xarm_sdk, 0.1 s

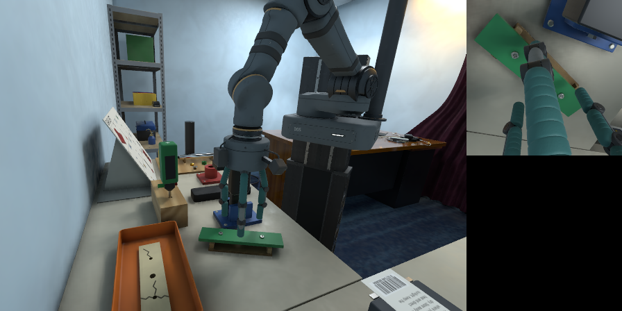R 501 -11 870, 0 0 -100, -85 -53 0, 86. Base. Camera 908 242 1169, -78 -55 -28, -59 81 5
arm.set_servo_cartesian([500.7, -10.7, 870.0, 179.9, 0.2, -58.3])
arm.set_gripper_position(569)
base.move(0.0, 0.0, 0.0)

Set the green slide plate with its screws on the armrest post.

arm.set_servo_cartesian([500.1, -10.2, 867.2, 179.3, 0.3, -57.2])
base.move(-0.1, 0.0, 0.0)
